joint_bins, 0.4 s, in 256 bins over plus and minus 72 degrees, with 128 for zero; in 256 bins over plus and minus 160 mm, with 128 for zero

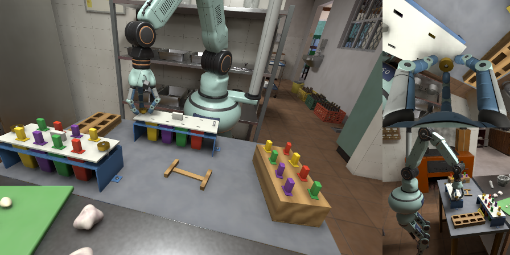R joints 25 16 115 4 42 52, 376 -180 114, 0 0 -100, 17 -99 0, 39, tips 0 -28 146, 24 14 147, -24 14 146. Torso joints 280. Base. Camera 947 177 383, -86 -24 -45, -31 95 8

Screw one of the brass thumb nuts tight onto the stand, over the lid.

128 128 128 129 128 42 71 128 128 128 128 128 128 128 128 128 128 128 128 128
